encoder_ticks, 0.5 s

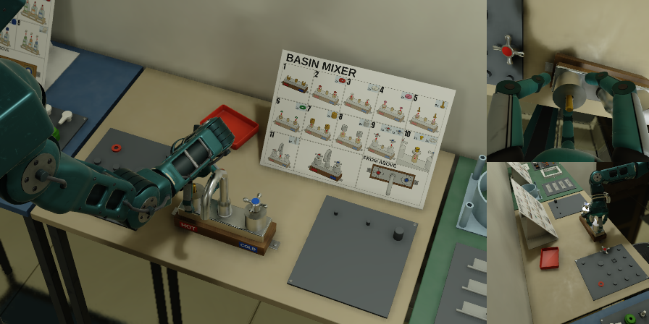R joints 1 30 56 40 -85 90, 542 59 89, 0 0 -100, -8 -100 0, 64, tips 0 -40 152, 35 20 153, -35 20 153. Torso joints 838. Base. Camera -327 -645 1383, 57 37 -73, 55 -84 0
2065,2384,2690,2505,1080,3071,64,0,-40,152,35,20,153,-35,20,153,838,0,0,2048

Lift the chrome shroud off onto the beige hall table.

2065,2384,2690,2505,1081,3071,31,0,-19,148,10,5,145,-10,6,145,838,0,0,2048
